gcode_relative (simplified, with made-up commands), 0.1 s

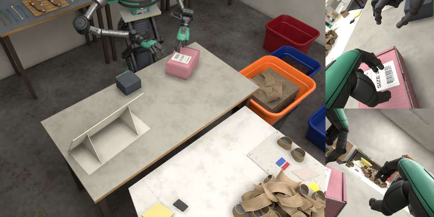R 511 -62 168, 65 32 -69, 62 30 72, 45, tips 15 17 124, 24 77 125, 6 77 125, -10 41 66, -22 39 60. L 462 90 151, -4 -5 -100, -80 61 0, 49, tips 15 -15 124, 24 -78 125, 6 -81 125, -10 -40 66, -21 -39 60. Base. Camera 1828 -637 1341, -59 27 -76, 40 91 1

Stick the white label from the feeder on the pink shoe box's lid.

T1 G91 G1 X0.0 Y0.0 Z0.0 A0.0 B0.0 C0.0 S46.1
T2 G91 G1 X-12.0 Y14.7 Z10.4 A0.0 B0.0 C0.0 S52.1
